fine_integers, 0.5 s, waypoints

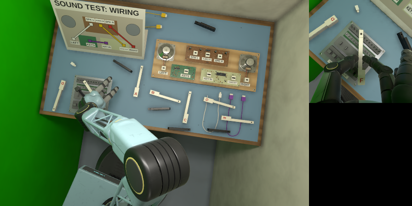R 480 346 82, 29 34 -90, 81 -58 4, 9, tips 0 -17 176, 30 117 164, 0 15 178, -30 117 164. Base. Camera 500 14 1205, 6 3 -100, 39 -92 -1
47962,34605,8166,-25758,-13411,-6270,925,0,-1742,17609,3034,11653,16394,0,1513,17828,-3034,11656,16392,0,0,0

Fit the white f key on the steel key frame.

47381,36727,8147,-28864,-8794,-5860,0,0,-1545,17531,3034,11681,16326,0,1300,17827,-3034,11682,16326,22,0,5
